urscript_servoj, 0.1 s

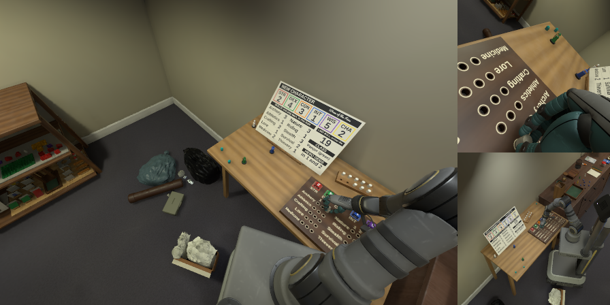R joints 35 33 -5 119 -129 -50 39, 362 -130 793, -4 -3 -100, 50 86 -4, 6, tips 13 29 105, 20 47 106, 5 49 105. Torso joints 518. Base. Camera 10 181 1483, 58 19 -80, 31 -95 0
servoj([0.6175, 0.5730, -0.0849, 2.0721, -2.2435, -0.8655, 0.6829])
rq_move(235)
set_thumb([0.013, 0.029, 0.105])
set_index([0.020, 0.047, 0.106])
set_middle([0.005, 0.049, 0.105])
set_torso([0.518])
set_base([0.000, 0.000, 0.0000])

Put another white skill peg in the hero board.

servoj([0.6190, 0.5851, -0.0821, 2.0691, -2.2375, -0.8591, 0.6750])
rq_move(255)
set_thumb([0.013, 0.031, 0.104])
set_index([0.020, 0.046, 0.105])
set_middle([0.005, 0.048, 0.104])
set_base([0.000, 0.000, 0.0003])
